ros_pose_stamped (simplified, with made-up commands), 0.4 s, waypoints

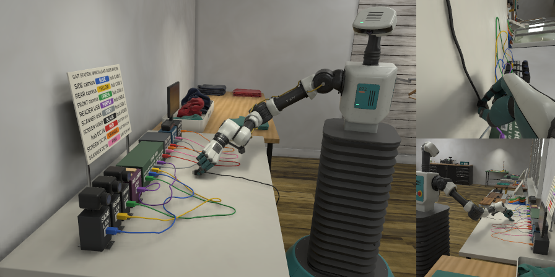R 484 -607 817, 22 -62 -75, 94 35 -1, 0, tips 15 35 123, 16 55 125, 7 44 71, -10 40 63, -21 39 57. Base. Camera 1624 -132 1325, -89 -35 -28, -37 93 2
pose: {position: {x: 0.4844, y: -0.6070, z: 0.8170}, orientation: {x: 0.531, y: 0.769, z: -0.207, w: 0.288}}
gripper: {position: 0.0000}
thumb: {thumb_x: 0.0148, thumb_y: 0.0345, thumb_z: 0.1235}
index: {index_x: 0.0162, index_y: 0.0549, index_z: 0.1249}
middle: {middle_x: 0.0067, middle_y: 0.0440, middle_z: 0.0709}
ring: {ring_x: -0.0097, ring_y: 0.0404, ring_z: 0.0626}
little: {little_x: -0.0208, little_y: 0.0392, little_z: 0.0566}
base: {forward: 0.0000, left: 0.0000, turn_left: 0.000}

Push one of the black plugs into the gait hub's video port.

pose: {position: {x: 0.4874, y: -0.6071, z: 0.8414}, orientation: {x: 0.464, y: 0.821, z: -0.252, w: 0.217}}
thumb: {thumb_x: 0.0192, thumb_y: 0.0638, thumb_z: 0.1101}
index: {index_x: 0.0226, index_y: 0.0258, index_z: 0.1089}
middle: {middle_x: 0.0067, middle_y: 0.0441, middle_z: 0.0668}
ring: {ring_x: -0.0097, ring_y: 0.0404, ring_z: 0.0585}
little: {little_x: -0.0208, little_y: 0.0398, little_z: 0.0536}
base: {forward: 0.0001, left: -0.0001, turn_left: 0.000}
